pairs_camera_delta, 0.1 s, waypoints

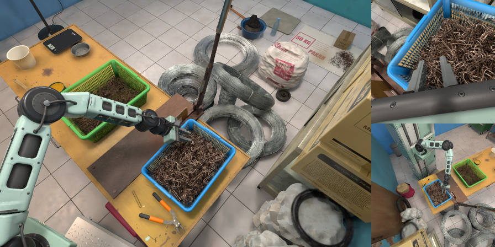R 9 59 975, 72 31 61, 6 86 -51, 26. Camera 996, -1 -51 -86

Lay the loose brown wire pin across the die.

position x=-3 y=+3 z=-3 rotation rx=+0.0 ry=+0.1 rz=+0.0
